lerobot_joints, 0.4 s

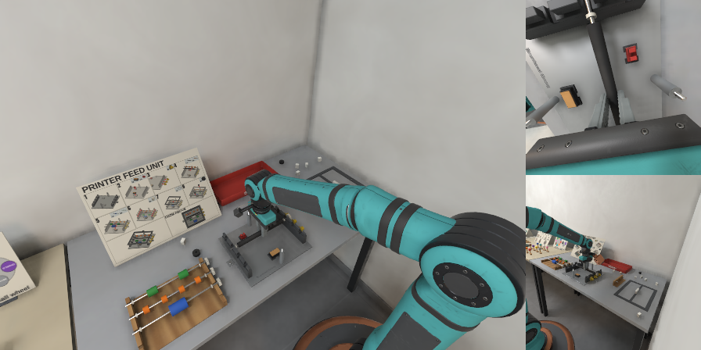R joints 12 -7 121 0 66 95, 547 -100 48, 0 -1 -100, 96 -27 0, 17. Camera 143 375 793, 51 -61 -61, -78 -63 -1
{"j1.pos": 11.5, "j2.pos": -6.7, "j3.pos": 120.9, "j4.pos": -0.3, "j5.pos": 65.8, "j6.pos": 94.5, "grip.pos": 15}

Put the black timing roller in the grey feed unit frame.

{"j1.pos": 11.6, "j2.pos": -6.7, "j3.pos": 121.0, "j4.pos": -0.3, "j5.pos": 65.7, "j6.pos": 94.5, "grip.pos": 29}
